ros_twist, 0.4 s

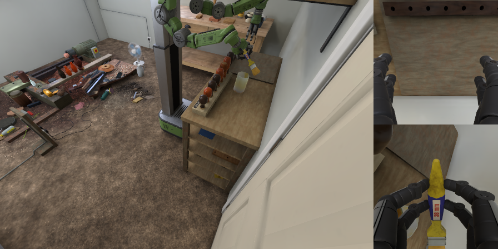R 521 -25 1052, 35 71 -61, 62 31 72, 17, tips 19 -15 146, 18 18 146, -18 18 146, -18 -16 146. L 477 324 1051, 0 0 -100, 2 100 0, 126, tips 19 74 147, 18 -74 147, -18 -74 147, -18 74 147. Base. Camera 676 -1139 1514, -31 59 -75, 88 48 1

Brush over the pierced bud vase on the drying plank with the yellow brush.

right_twist: {linear: {x: 0.024, y: 0.033, z: 0.079}, angular: {x: 0.49, y: 0.35, z: -0.35}}
right_gripper: {position: 0.002}
right_thumb: {thumb_x: 0.000, thumb_y: 0.000, thumb_z: 0.000}
right_index: {index_x: 0.000, index_y: 0.000, index_z: 0.000}
right_middle: {middle_x: 0.000, middle_y: 0.000, middle_z: 0.000}
right_ring: {ring_x: 0.000, ring_y: 0.000, ring_z: 0.000}
left_twist: {linear: {x: 0.000, y: 0.000, z: 0.000}, angular: {x: 0.00, y: 0.00, z: 0.00}}
left_gripper: {position: 0.126}
left_thumb: {thumb_x: 0.000, thumb_y: 0.000, thumb_z: 0.000}
left_index: {index_x: 0.000, index_y: 0.000, index_z: 0.000}
left_middle: {middle_x: 0.000, middle_y: 0.000, middle_z: 0.000}
left_ring: {ring_x: 0.000, ring_y: 0.000, ring_z: 0.000}
cmd_vel: {linear: {x: 0.000, y: 0.000}, angular: {z: 0.000}}
